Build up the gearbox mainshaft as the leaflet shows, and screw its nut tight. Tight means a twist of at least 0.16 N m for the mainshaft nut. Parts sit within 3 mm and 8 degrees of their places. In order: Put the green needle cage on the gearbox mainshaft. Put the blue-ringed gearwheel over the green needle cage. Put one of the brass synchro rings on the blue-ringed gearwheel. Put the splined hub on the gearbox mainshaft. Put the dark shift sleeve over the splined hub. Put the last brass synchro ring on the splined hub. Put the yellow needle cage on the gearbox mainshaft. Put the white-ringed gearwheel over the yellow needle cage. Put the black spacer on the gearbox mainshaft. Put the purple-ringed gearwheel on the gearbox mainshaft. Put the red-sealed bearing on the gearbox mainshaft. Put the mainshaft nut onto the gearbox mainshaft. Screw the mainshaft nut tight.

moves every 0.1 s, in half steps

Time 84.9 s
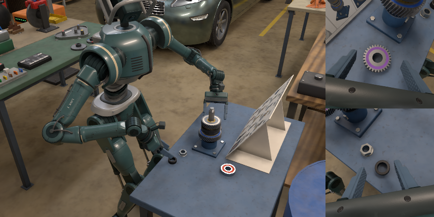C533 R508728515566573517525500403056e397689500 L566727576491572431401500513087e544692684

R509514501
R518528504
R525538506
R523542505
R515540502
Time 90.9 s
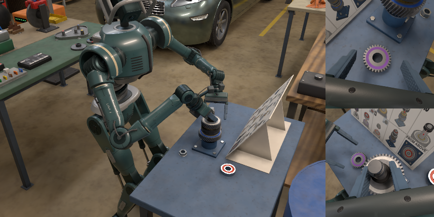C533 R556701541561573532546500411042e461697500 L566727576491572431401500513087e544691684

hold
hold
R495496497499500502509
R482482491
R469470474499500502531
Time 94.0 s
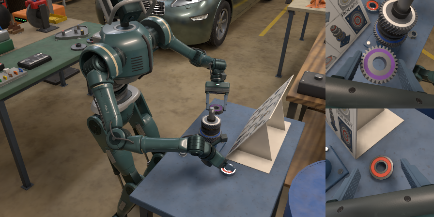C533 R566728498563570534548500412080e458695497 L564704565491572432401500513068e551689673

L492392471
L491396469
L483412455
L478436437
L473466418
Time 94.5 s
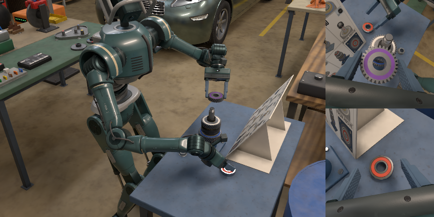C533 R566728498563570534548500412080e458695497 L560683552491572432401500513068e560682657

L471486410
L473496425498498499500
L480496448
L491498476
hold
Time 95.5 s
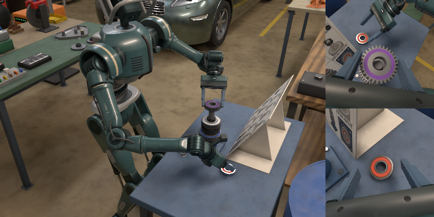C533 R566728498563570534548500412080e458695497 L555685537492572431401500512068e560682640

L498522499
L499522502
L499522502
L499524502
L502530501
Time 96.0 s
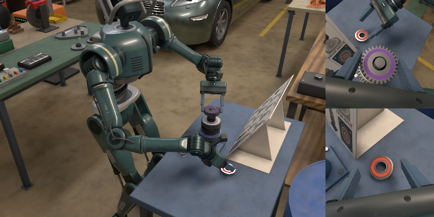C533 R566728498563570534548500412080e458695497 L554692537492572431401500512068e559685642

L502528501
L500524500
L500518500
L500512500
L501504503
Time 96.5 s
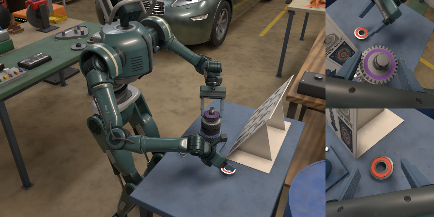C533 R566727498563570534548500412080e458695497 L554697537492572431401500512068e557688644

hold
hold
hold
L500498500500500500500
hold
hold
hold
R500500500
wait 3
L500500500500500500510
L500500500500500500508
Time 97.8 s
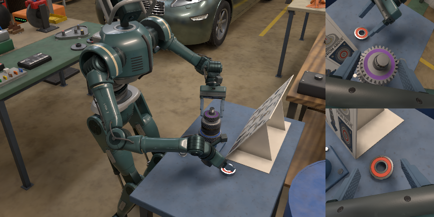C533 R566728498563570534548500412080e458695497 L555696537492572431401500512076e557688644

hold
hold
L500498504500500500509
L503486518
R502502501 L509474536
R510514506 L521466562500494500500
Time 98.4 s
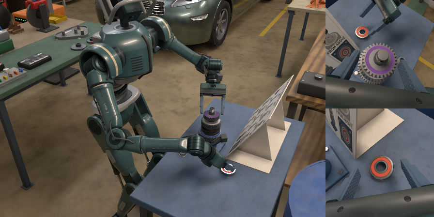C533 R566728498563570534548500412080e458695497 L555694541492572431401500512076e558687647

R519526511 L535472580500488500500
R524538515501500498500 L551500585499482502500
R522542511 L560528581499476502500
R512540507 L564544576498474499500
R505530503500500500470 L560546570498476499500
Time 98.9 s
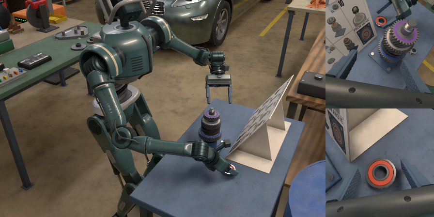C533 R571737500563569534548500412080e463697501 L568695562504571430400500495085e556686669

R500518500 L548538555500480500500
L535524535500486500500
L516512517
L504504505500498500500
R500500500
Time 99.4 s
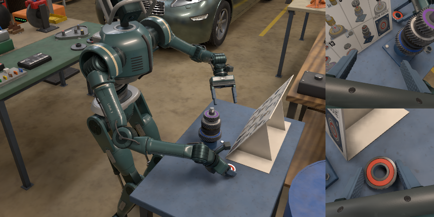C533 R571739500563569535548500412061e464697502 L576701570511571430401500484085e552685678

hold
R500496500 L500500500
R500478500
R499456502
R498428508
R493410515
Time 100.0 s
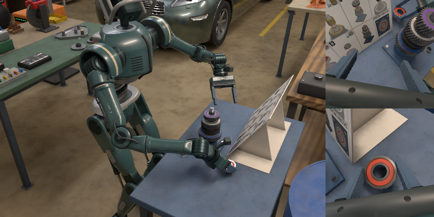C533 R570731501563569534548500412061e462696500 L576701570511571430401500484085e552685678

R490402524
R487404532e495488485
R486408538
R485406540
R485408540
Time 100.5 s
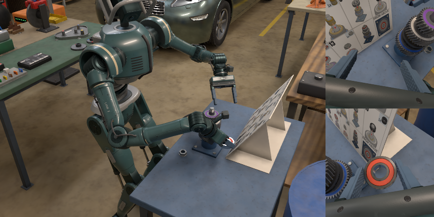C533 R567706509563569534548500412060e461692495 L576701570511571430401500484085e552685678

R485410540
R486410543
R482416548
R477438561e517492503
R470462576
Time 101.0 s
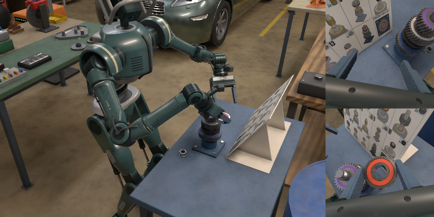C533 R563686519564569534548500412060e464686493 L576701570511571430401500484085e552685678

R468484583
R469496582
R475500567
R482500545
R492498521
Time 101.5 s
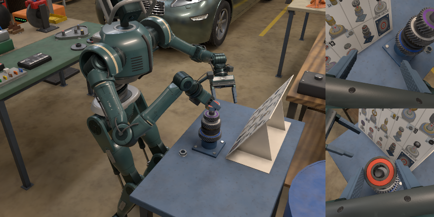C533 R555683540564569535548500412060e465690496 L576701570511571430401500484085e552685678

hold
hold
hold
R503508502
R504520505
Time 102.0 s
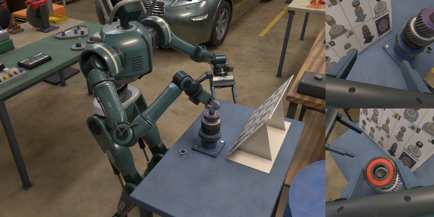C533 R556684541563569535548500412060e465690496 L576701570511571430401500484085e552685678

R504526505
R502522501
R500522500
R498524499
R498524499
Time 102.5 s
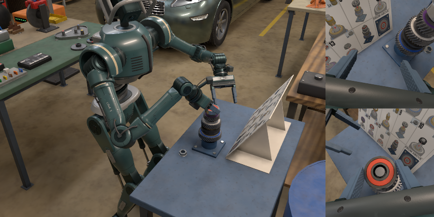C533 R556689541564569535548500412060e463693497 L576701570511571430401500484085e552685678

R498526499
R498530499
R500536500
R500538500
R498538499
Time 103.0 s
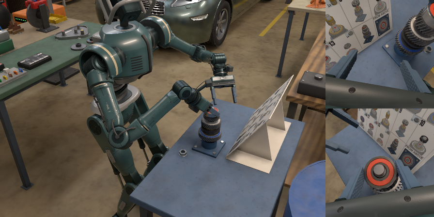C533 R556693541565567535548499412060e460694498 L576701570511571430401500484085e552685678

hold
hold
hold
R501514498
R501506498498502508510
R500502500499502506508
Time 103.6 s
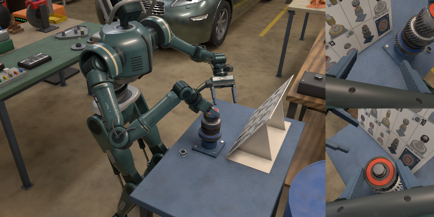C533 R556693541564568535548500412064e461694497 L576701570511571430401500484085e552685678

R500498500
hold
R497496498500500500510
R486486492
R472472485497498501476e488492488
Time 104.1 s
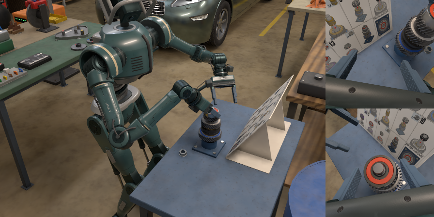C533 R555693541563569535548500412078e460694497 L576701570511571430401500484085e552685678

R451466477493490503500
R438474471488480504500
R443492475484472507500
R455510482481468507500
R467524489481468507500
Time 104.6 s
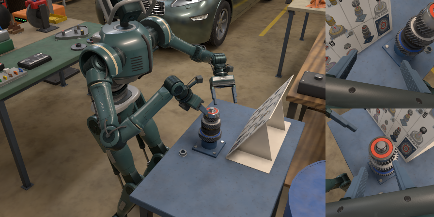C533 R542688534554575538563493423049e454688490 L576701570511571430401500484085e552685678

R470532491482468506500
R475534492481468507500
R476536493481468507500
R481536493481468507500
R481536493482468506500
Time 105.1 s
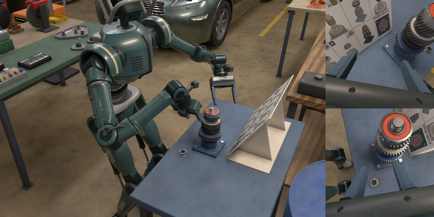C533 R535697532538584537583486446049e452686487 L576701570511571430401500484085e552685678

R483536494481468507500
R483538494481470507500
R485538493480470506500
R485538493480468506500
R485538493481468507500
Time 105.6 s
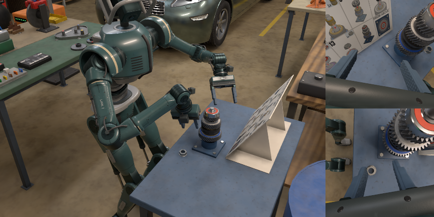C533 R531706531523592531595484475049e453684487 L576701570511571430401500484085e552685678

R485538493482468506500
R488538493482468506500
R488538493481468507500
R488538493481468507500
R488538493480470506500
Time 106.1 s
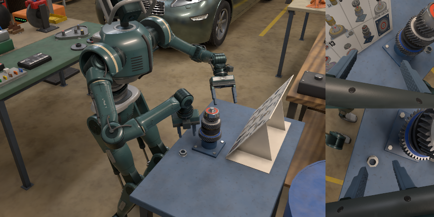C533 R527717529510598520599489506049e456683487 L576701570511571430401500484085e552685678

R489538491481470505500
R491536492482468506500
R491536492481468507500
R490536494482470506500
R491528495485478505500
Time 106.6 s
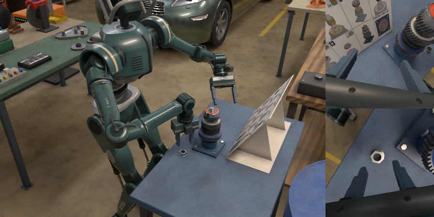C533 R525726527501600504594497535049e459683488 L576701570511571430401500484085e552685678

R495520497491484504500
hold
hold
hold
R499514502e497512505
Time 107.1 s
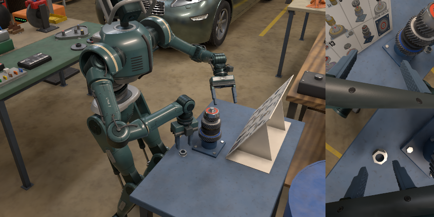C533 R524729527500600500591500542049e459683488 L576701570511571430401500484085e552685678

R500528504498504499500
R498540508
R498542508500504500500
R499540506
R501530503
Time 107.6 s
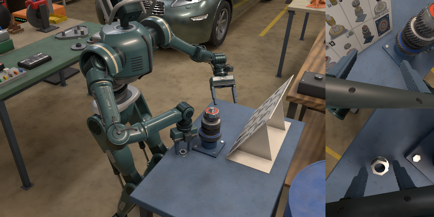C533 R524739528500600500592500539049e458688491 L576701570511571430401500484085e552685678

R500514500
hold
hold
R500500500500500500468
hold
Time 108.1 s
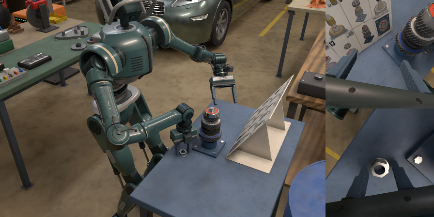C533 R524740528500600500592500539041e458688491 L576701570511571430401500484085e552685678

hold
hold
hold
hold
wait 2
R500478500
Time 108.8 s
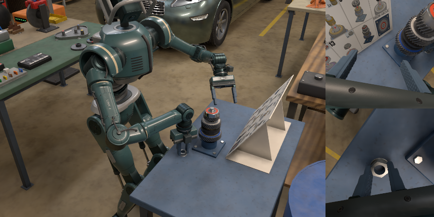C533 R524740528500600500592500539029e458688491 L576701570511571430401500484085e552685678

R502454501500498500500
R508424502500488500500
R513408506500478500500
R519408507500470500500e539438482
R521420508500466500500e542428481
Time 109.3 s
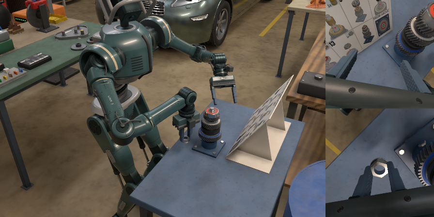C533 R527719529500600499584500554029e464679488 L576701570511571430401500484085e552685678

R522430506500464500500e536428482
R523434509502464501500e535432489
R523434509502464501500e534436495
R523434509500464500500e532438498
R523436509500462500500e528438501
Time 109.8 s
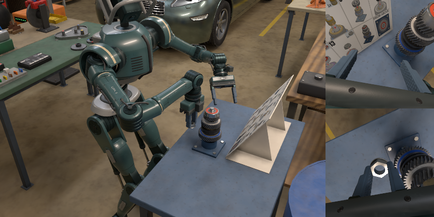C533 R532704531500600500564500577029e473662485 L576701570511571430401500484085e552685678

R524436507500462500500e525432501
R524436507500464500500e525442506
R525438508500464500500e526448511
R531442510500464500500e527446514
R540452515500468500500e535456524
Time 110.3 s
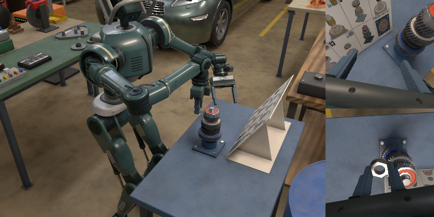C533 R540686534500600499532500595029e480646487 L576701570511571430401500484085e552685678

R564472522500478500500e549478539
R584490528500490500500e561488554
R576502525e553492551 Le498506499
R554502519
R525500508
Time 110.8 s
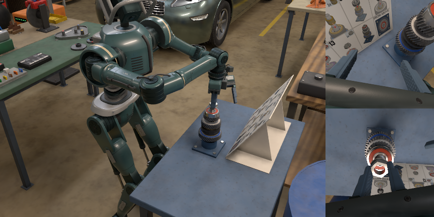C533 R556684540500600499525501597029e493642499 L576701570511571430401500484085e552686678

R508498502
hold
hold
hold
R493508503
R486516503
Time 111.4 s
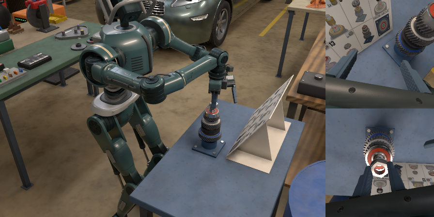C533 R555685540500600499526501597029e493642499 L576701570511571430401500484085e552686678

R489520503
R495518501
R499514502
R500510500
R500506500
hold
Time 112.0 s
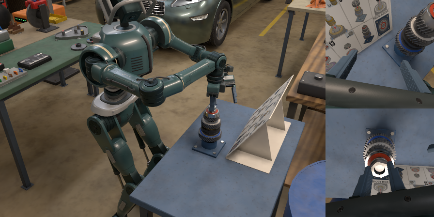C533 R554688540500600499526501597029e492644498 L576701570511571430401500484085e552686678

hold
R500504500500544500500
R500504500500590500500
R500504500500614500500
R500504500500616500500
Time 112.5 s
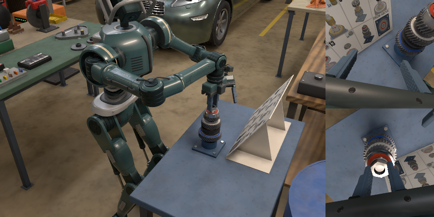C533 R554688540500600499576500565029e492644498 L576701570511571430401500484085e552686678

R500504500500616500500
R500504500500616500500
R500504500500616500500
R500502500500616500500
R500502500500616500500
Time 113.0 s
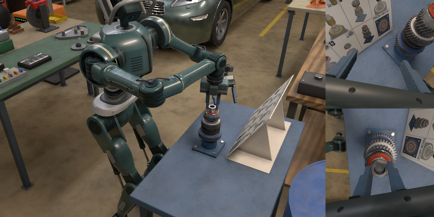C533 R554688540500600500595500468029e492645498 L576701570511571430401500484085e552686678

R500502500500616500500
R500502500498616499500
R500502500498614499500
R500502500500614500500
R502502501500614500500
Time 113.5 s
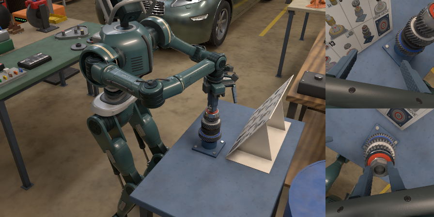C533 R554688540500600501521501402029e492646498 L576701570511571430401500484085e552686678

R502502501499614502500e502512504
R502502501500616500500
R502500501500616500500
R502500501499614502500
R502500501499614502500
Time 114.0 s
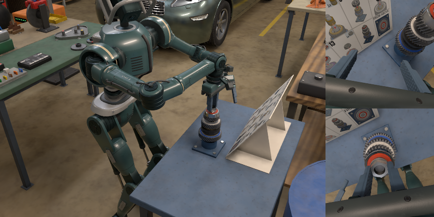C533 R554689540501600501427501432029e492648498 L576701570511571430401500484085e552686678

R502500501500614500500
R502500501500614500500e502492501
R502500501499616502500e502480501
R502500501500614500500 Le500502500
R500498500500608500500
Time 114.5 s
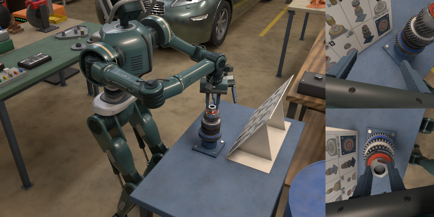C533 R554689540501600500404501527029e492646498 L576701570511571430401500484085e551685678

R500498500499570502500
hold
R500498500500504500500
hold
R500498500500500500511
hold
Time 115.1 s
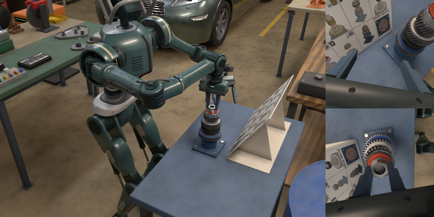C533 R554689540501600500412501547031e492647498 L576701570511571430401500484085e552686678

hold
hold
R500502500500492500500
R500502500500456500500
R500500500500414500500
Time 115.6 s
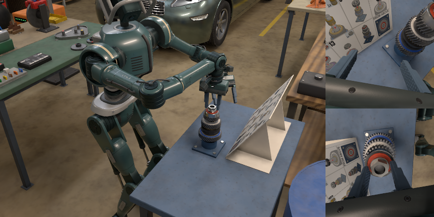C533 R554689541501600500406501535040e492646498 L576701570511571430401500484085e552686678

R501500498500392500500
R500500500500388500500
R498500499500388500500
R500500500500388500500
R500500500500388500500
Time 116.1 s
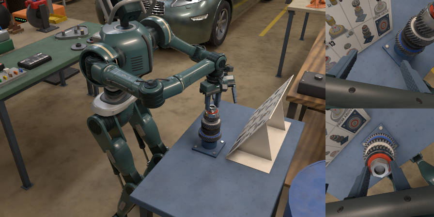C533 R554688540501600500414501450040e492646498 L576701570511571430401500484085e552686678

R500500500500388500500
R500500500500388500500
R500500500500388500500
R500500500500390500500
R500500500500388500500
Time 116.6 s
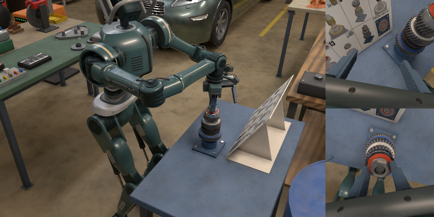C533 R554688540500600500506500400040e492645498 L576701570511571430401500484085e552686678

R500500500500388500500
R500500500500388500500
R500500500500388500500
R500500500500388500500
R500500500500388500500
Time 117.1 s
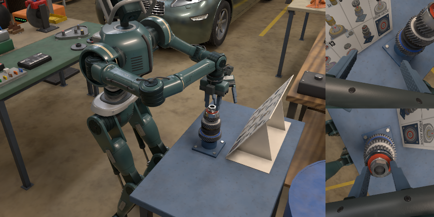C533 R554688540500600500588500452040e492644498 L576701570511571430401500484085e552686678

R500500500500388500500
R500500500500388500500
R500500500500388500500
R500500500500388500500
R500500500499390502500
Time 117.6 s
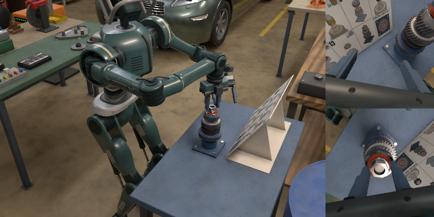C533 R554689540500600500587500549040e492644498 L576701570511571430401500484085e552686678

R500500500499388502500
R500500500502388501500
R500500500502388501500
R500500500500396500500
R500500500500434500500
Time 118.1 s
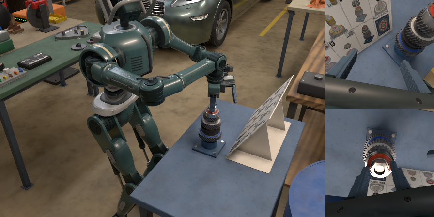C533 R554689540500600500507500600040e492643498 L576701570511571430401500484085e552686678

R500500500500474500500
hold
R500500500500500500484
hold
hold
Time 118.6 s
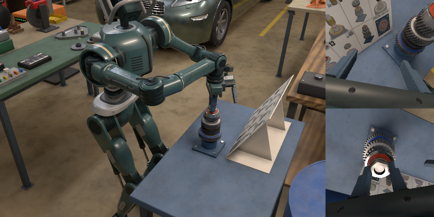C533 R554689540500600499496501600030e492643498 L576701570511571430401500484085e552686678

hold
R500500500500508500500
R500500500500546500500
R500500500500586500500
R500500500500608500500
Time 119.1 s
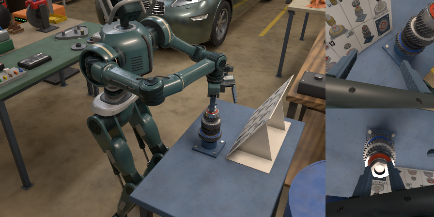C533 R554689540500600500527500596029e492643498 L576701570511571430401500484085e552686678

R500500500500610500500
R500500500498612499500
R500500500498612499500
R500500500500612500500
R500500500500612500500
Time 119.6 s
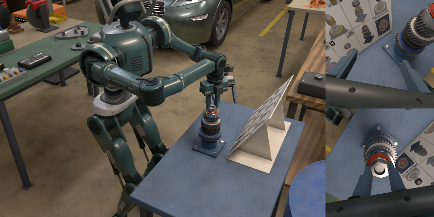C533 R554689540500600500596500529029e492644498 L576701570511571430401500484085e552686678

R500500500500612500500
R500500500500612500500
R500500500500612500500
R500500500500612500500
R500500500500612500500
